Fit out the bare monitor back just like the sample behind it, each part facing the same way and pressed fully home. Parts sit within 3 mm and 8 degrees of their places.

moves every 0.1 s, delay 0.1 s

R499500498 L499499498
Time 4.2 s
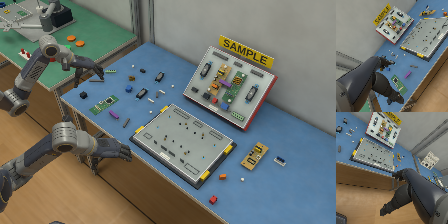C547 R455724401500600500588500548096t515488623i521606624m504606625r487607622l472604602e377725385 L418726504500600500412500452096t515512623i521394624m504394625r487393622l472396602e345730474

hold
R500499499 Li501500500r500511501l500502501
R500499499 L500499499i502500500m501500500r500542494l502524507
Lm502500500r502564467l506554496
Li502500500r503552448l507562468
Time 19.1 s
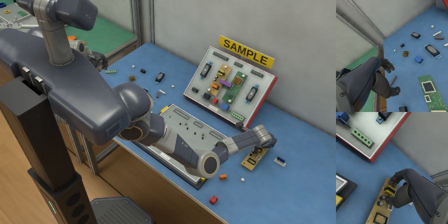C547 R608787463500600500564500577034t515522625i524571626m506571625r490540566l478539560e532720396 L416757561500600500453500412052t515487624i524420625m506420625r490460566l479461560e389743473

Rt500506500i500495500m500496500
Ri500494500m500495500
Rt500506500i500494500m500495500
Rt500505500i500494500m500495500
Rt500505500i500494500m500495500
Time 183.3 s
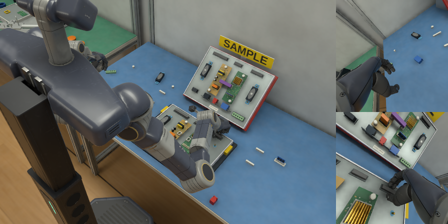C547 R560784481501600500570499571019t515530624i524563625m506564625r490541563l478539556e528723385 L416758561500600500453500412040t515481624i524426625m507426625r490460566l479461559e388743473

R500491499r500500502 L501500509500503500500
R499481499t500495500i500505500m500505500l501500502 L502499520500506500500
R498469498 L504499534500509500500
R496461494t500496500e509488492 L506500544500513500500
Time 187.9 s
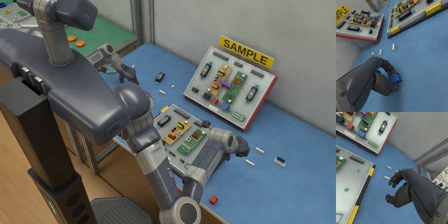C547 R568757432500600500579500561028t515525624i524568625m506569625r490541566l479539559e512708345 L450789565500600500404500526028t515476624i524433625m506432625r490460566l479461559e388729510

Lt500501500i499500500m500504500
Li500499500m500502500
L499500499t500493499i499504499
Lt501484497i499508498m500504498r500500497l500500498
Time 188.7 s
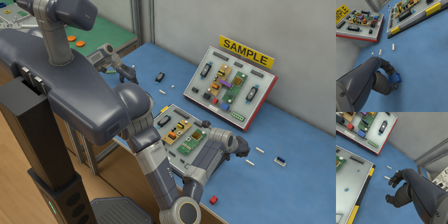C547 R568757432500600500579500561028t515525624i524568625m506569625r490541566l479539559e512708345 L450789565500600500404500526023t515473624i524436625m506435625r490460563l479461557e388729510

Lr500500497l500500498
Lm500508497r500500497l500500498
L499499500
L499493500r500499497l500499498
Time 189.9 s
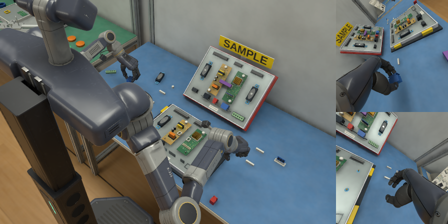C547 R568757432500600500579500561028t515525624i524568625m506569625r490541566l479539559e512708345 L456766556500600501408500539022t515473624i524437626m506435625r490458556l478459551e386728511

L525498457500518500500
L525500457500518500500
L525500458500518500500e514498504
L525499458499518500500
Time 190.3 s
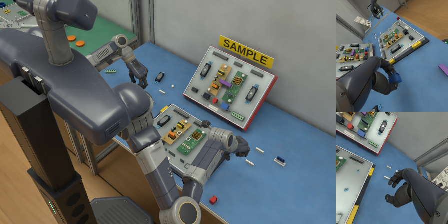C547 R568757432500600500579500561028t515525624i524568625m506569625r490541566l479539559e512708345 L468764537500600500423500563022t515473624i524437626m506435625r490457556l478458551e391729510

L525499458499518500500
L525500457500518499500
L524500457500518499500
L524499458500518500500
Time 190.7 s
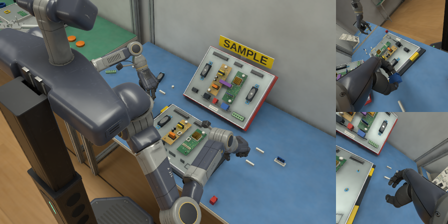C547 R568757432500600500579500561028t515525624i524568625m506569625r490541566l479539559e512708345 L480764519500600500443500582022t515473624i524437626m506435625r490457556l478458551e400728512

L525499458500518500500
L525499458499518499500
L524499458499518499500e535488502
L524499458500518500500t503481495
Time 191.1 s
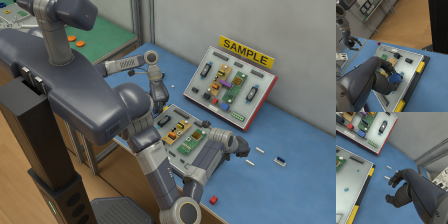C547 R568758431500600500579500561028t515525624i524568625m506569625r490541566l479539559e512708345 L492764500500600500469500595022t515473624i524437626m506435625r490457556l478458551e413725513

L524499458500518500500
L523499459499517499500
L521499463500516499500
L517499470500513499500
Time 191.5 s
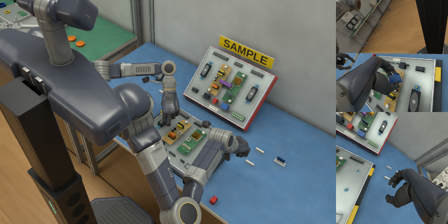C547 R568758431500600500579500561028t515525624i524568625m506569625r490541566l479539559e512708345 L503764482499600500496500600022t515473624i524436626m506435625r490457556l478458551e431718511

L513499476500510499500
L508499484500507499500
L504499491500504499500
L501500496
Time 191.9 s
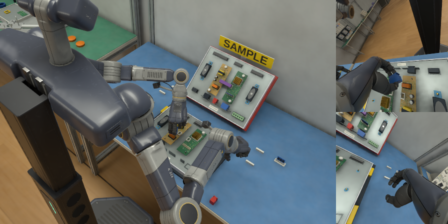C547 R568758431500600500579500561028t515525624i524568625m506569625r490541566l479539559e512708345 L510764471500600500512500599022t515473624i524436626m506435625r490457556l478458551e442714506

hold
hold
hold
B500501497
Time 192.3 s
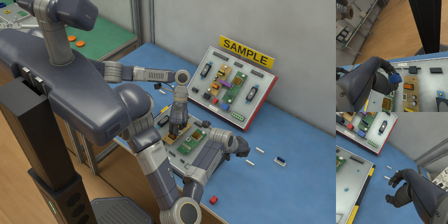C547 R568757432500600500579500561028t515525624i524568625m506569625r490541566l479539559e512708345 L511764470500600500514500599022t515473624i524436626m506435625r490457556l478458551e443714505

B502505486
B504511472
L498499501 B505517458
B507522447
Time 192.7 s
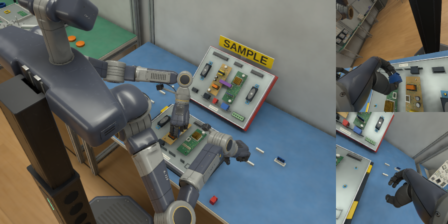C547 R568758425500600500583500556028t515525624i524568625m506569625r490541566l479539559e508708343 L512764467500600500520500598022t515473624i524436626m506435625r490457556l478458551e445714506

B508525438
B509527431
B510528429
B510528430
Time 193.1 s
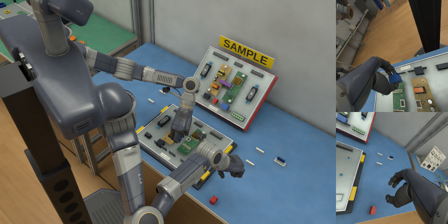C547 R560757408500600500592500539028t515525624i524568625m506569625r490541566l479539559e487708339 L514764460501600500538500592022t515473624i524436626m506435625r490457556l478458551e456714511

B509526434
B508523441
B506519451
B505514463
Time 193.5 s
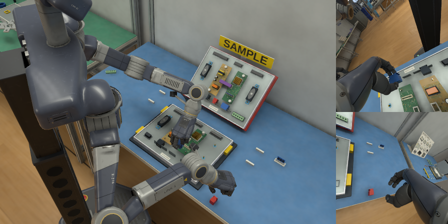C547 R550757392500600500598500520028t515525624i524568625m506569625r490541566l479539559e464708338 L515764452500600500556500583022t515473624i524436626m506435625r490457556l478458551e469714513

B503509477
hold
hold
hold
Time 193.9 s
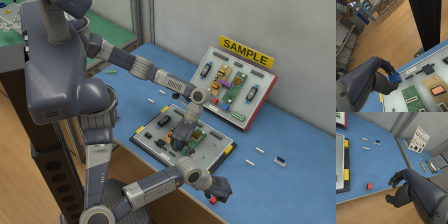C547 R547758388500600500599500514028t515525624i524568625m506569625r490541566l479539559e455708339 L516764449501600500560500580022t515473624i524436626m506435625r490457556l478458551e474714513

hold
hold
L499500502
L500505501
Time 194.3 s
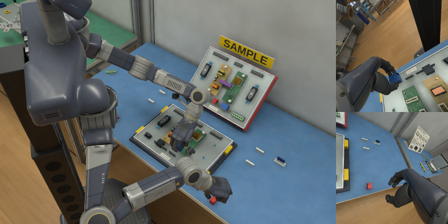C547 R547758387500600500599500514028t515525624i524568625m506569625r490541566l479539559e456708339 L516764449501600500560500580022t515473624i524436626m506435625r490457556l478458551e473714513

L500511501500501501500
L500517501
L499521500
L499517500
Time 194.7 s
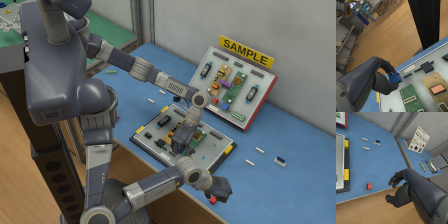C547 R547758388500600500599500514028t515525624i524568625m506569625r490541566l479539559e456708339 L516770449499600500561500579022t515473624i524436626m506435625r490457556l478458551e473714511

L498510501
L498505501
hold
L499499500
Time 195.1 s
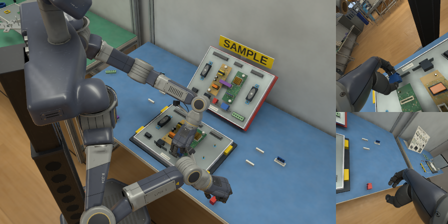C547 R547757388500600500599500514028t515525624i524568625m506569625r490541566l479539559e456708339 L516775449499600500561500579022t515473624i524436626m506435625r490457556l478458551e473715510

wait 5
L499500501
L499501500500501500500
L499501500500501501500
L499500500500501501500
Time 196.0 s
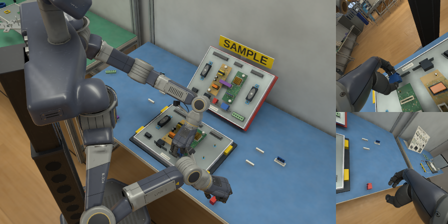C547 R547757388500600500599500514028t515525624i524568625m506569625r490541566l479539559e456708339 L516775449499600500561500579022t515473624i524436626m506435625r490457556l478458551e473715509

L499501500
L499503500
L498504501
L498504501
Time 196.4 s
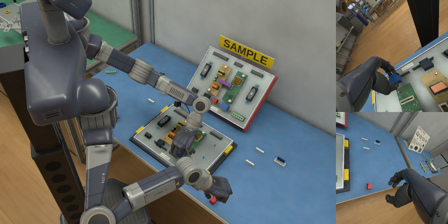C547 R547758388500600500599500514028t515525624i524568625m506569625r490541566l479539559e456708339 L516776449498600500562501578022t515473624i524436626m506435625r490457556l478458551e474714508

L499505501
L499505501
L498505501t502481494i498512496
L498504501
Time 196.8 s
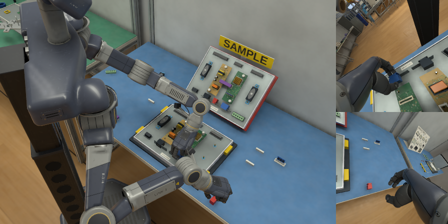C547 R547758388500600500599500514028t515525624i524568625m506569625r490541566l479539559e456708339 L516778449498600500562501578022t516473624i524436626m506435625r490457556l478458551e473715507

L499504501
L499505501
L499505500
L499505501
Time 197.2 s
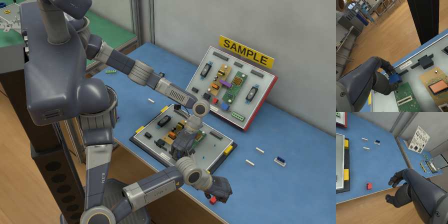C547 R547758388500600500599500514028t515525624i524568625m506569625r490541566l479539559e456708339 L516781449498600500562501578022t516473624i524436626m506435625r490457556l478458551e473715506

L499503501
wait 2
L499500501
Lt502486496i498509497m500506498
L498499501t500495499i499503499m500502499
Lt500501500i500499500m500499500
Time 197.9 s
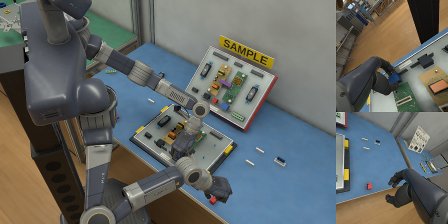C547 R547758388500600500599500514028t515525624i524568625m506569625r490541566l479539559e456708339 L516782449498600500562501578022t516473624i524436626m506435625r490457556l478458551e473715506

Lt500502500i501498500m500498500
Lt500503500i500497500m500497500
Lt500504500i500496500m500496500
Lt500504500i500494500m500495500r500502504l500502504
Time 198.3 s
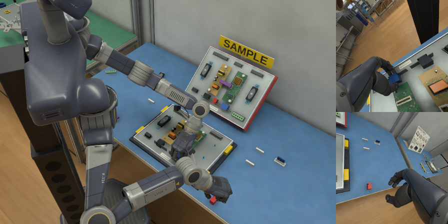C547 R547758388500600500599500514028t515525624i524568625m506569625r490541566l479539559e456708339 L516782449498600500562501578028t515476624i524433626m507433625r490457556l478458551e473715506

Lt500501500r500501504l500501503
Lr500502507l501502506
Lr500500504l500500503
Lr500500504l500500503
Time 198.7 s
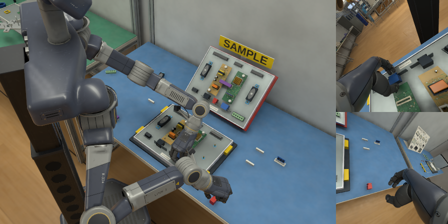C547 R547757388500600500599500514028t515525624i524568625m506569625r490541566l479539559e456708339 L516782449498600500562501578035t515478624i524428626m507428625r490459561l478460555e473715506

Lr500500502l500500502
Lr500500502
hold
Lr500501501l500500501
L499499501r500501501
L499493501
L499485502t500496500i500505500m500504500r500500501l501501501
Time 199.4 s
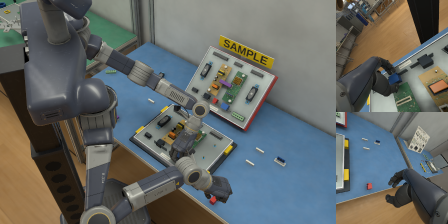C547 R547758388500600500599500514028t515525624i524568625m506569625r490541566l479539559e456708339 L516782449498600500562501578035t515478624i524428626m507428625r490460565l478460559e473715506

L498476508500497500500t500495500
L498471517500493500500t500499500i500501500m499500500e495502526
L498479530500488500500t500495499i499503499m500502499r500500499l500500499e488507534
L497489541500483500500t500499500i500501500m500502500r499500500l501500500e479513536
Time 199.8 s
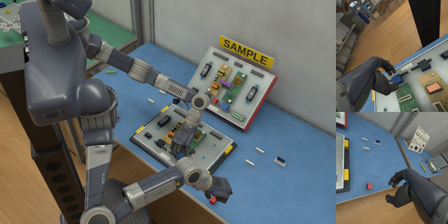C547 R547758387500600500599500514028t515525624i524568625m506569625r490541566l479539559e456708339 L516772453499600500558501581028t515474624i524432626m506431625r490460566l479461560e472716513

L496496545500482500500t500494499i499505499m500503499r500500499l500500499e473515533
L497499545500482500500t501489498i499507499m500505499r500500497l500500498e472514528
L497500544501481501500t500502500i500499500m500499500r500500501l500500501e472513524
L497500544501481501500t499504501m500499501r500500501l500500501e472511520
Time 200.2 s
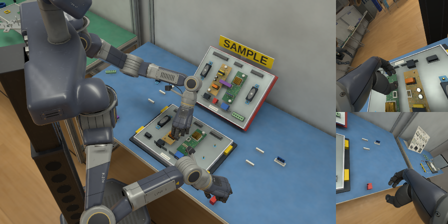C547 R547757388500600500599500515028t515525624i524568625m506569625r490541566l479539559e456708339 L515770471499600500534501594019t516469623i523436625m506434624r490460565l479461558e460722528

L498500545500482500500e472510517
L498500545500482500500e473509514
L497500545500482500500e475508512
L497499545501482500500
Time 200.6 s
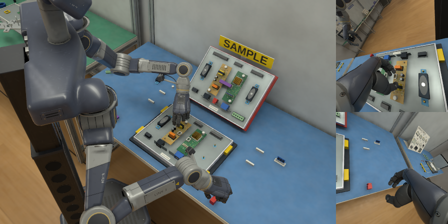C547 R547758388500600500599500514028t515525624i524568625m506569625r490541566l479539559e456708339 L514770491499600500506501600025t515473624i524433625m506433625r490460566l478461559e447727536

L498499545501482500500
L498500544500482500500
L497500544500482500500
L497500545501482500500
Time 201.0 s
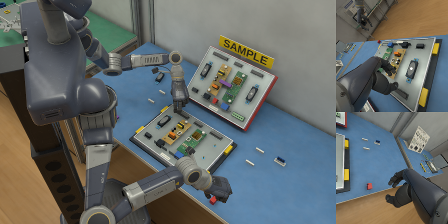C547 R547757388500600500599500514028t515525624i524568625m506569625r490541566l479539559e456708339 L513770511499600499478500597025t515473624i524433625m506433625r490460566l478461559e436730539

L498500545501482500500
L498500544500481500500
L498500544500481500500e488499506
L497499544501482500500e490497507
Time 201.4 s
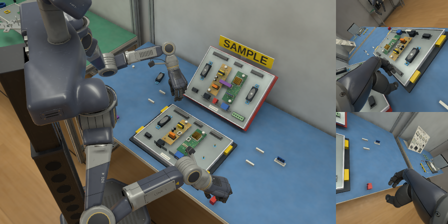C547 R547757388500600500599500514028t515525624i524568625m506569625r490541566l479539559e456708339 L512770531499600499451500587025t515473624i524433625m506433625r490460566l478461559e429731540

L497499545501482499500e492497506
L498500545501482499500
L498503544501482500500
L498506543500482500500
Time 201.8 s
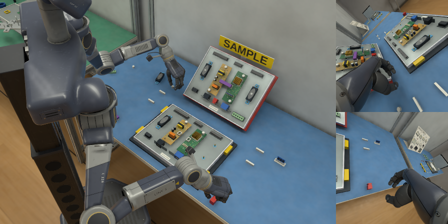C547 R547757388500600500599500514028t515525624i524568625m506569625r490541566l479539559e456708339 L511770551500600500428500570025t515473624i524433625m506433625r490460566l478461559e425730543

L498515541500483499500
L498524536501485499500
L498527524501490500500
L498525513501494500500
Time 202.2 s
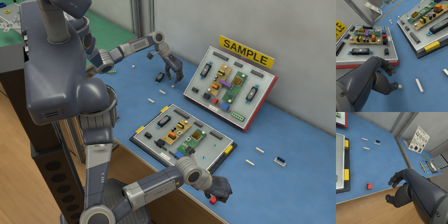C547 R547757388500600500599500514028t515525624i524568625m506569625r490541566l479539559e456708339 L510777569500600499413500549025t515473624i524433625m506433625r490460566l478461559e425730544

L499519505
L499512500
L499505499
hold
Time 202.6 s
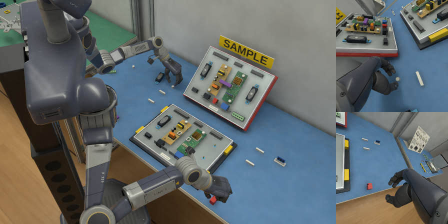C547 R547757388500600500599500514028t515525624i524568625m506569625r490541566l479539559e456708339 L510785573500600500410500544025t515473624i524433625m506433625r490460566l478461559e425730543

hold
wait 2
L500500499
hold
L499499499
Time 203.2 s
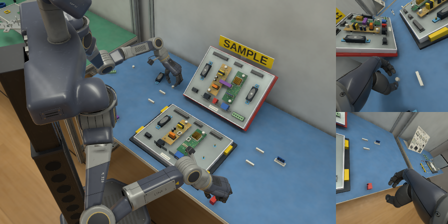C547 R547757388500600500599500514028t515525624i524568625m506569625r490541566l479539559e456708339 L510786572500600500410500544025t515473624i524433625m506433625r490460566l478461559e425730543

hold
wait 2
L500502500
L500506500
L499510500
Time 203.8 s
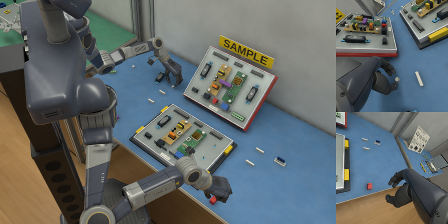C547 R547757388500600500599500514028t515525624i524568625m506569625r490541566l479539559e456708339 L510786572500600500410500544025t515473624i524433625m506433625r490460566l478461559e426730543

L499512499
L500510499
L499507500
hold
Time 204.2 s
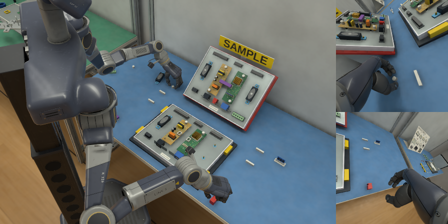C547 R547757388500600500599500514028t515525624i524568625m506569625r490541566l479539559e456708339 L510791572500600500410500544025t515473624i524433625m506433625r490460566l478461559e427730542

L499500500
Lt500495500i500503500m500504500
Li500504500
Lt500495500i500504500m500505500
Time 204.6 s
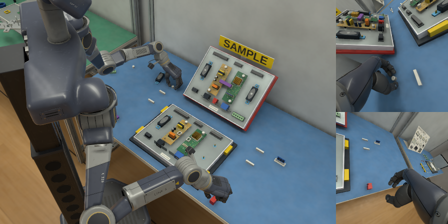C547 R547757388500600500599500514028t515525624i524568625m506569625r490541566l479539559e456708339 L510792572500600500410500544021t515471624i524434625m506435625r490460566l478461559e427730542

Lt500496500i500504500m500505500
Lt500496500i500504500m500505500
Lt500496500i500505500m500505500
Lt500496500i500505500m500505500
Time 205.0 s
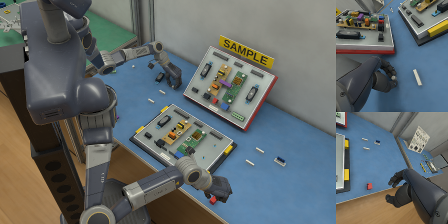C547 R547757388500600500599500514028t515525624i524568625m506569625r490541566l479539559e456708339 L510792572500600500410500544011t515466624i524439625m506441625r490460566l478461559e427730542

Lt500498500i500505500m500505500
Lt500499500i500502500m500501500
Lt500494498i499502499m500502498
Lt501488496i499503498m500504497r500500497l501500498
